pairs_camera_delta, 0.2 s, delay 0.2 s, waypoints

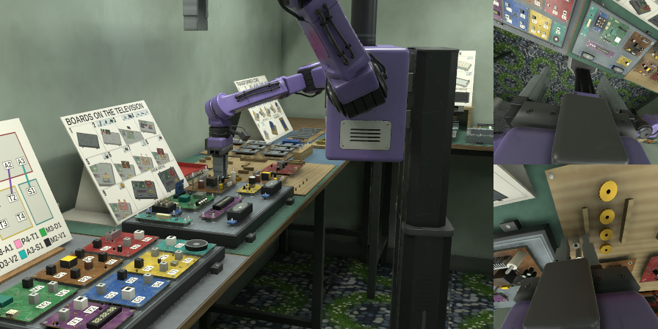R -82 33 1933, -1 98 21, 33 -20 92, 27. L -106 -294 1309, -1 98 21, 13 -21 97, 94. Base. Camera 1275, 1 -98 -21

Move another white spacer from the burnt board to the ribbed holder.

R: position x=+0 y=-15 z=-3 rotation rx=-0.1 ry=-0.6 rz=-0.1 | L: position x=+1 y=+1 z=+0 | base forward=+0 left=+0 turn_left=+0.0
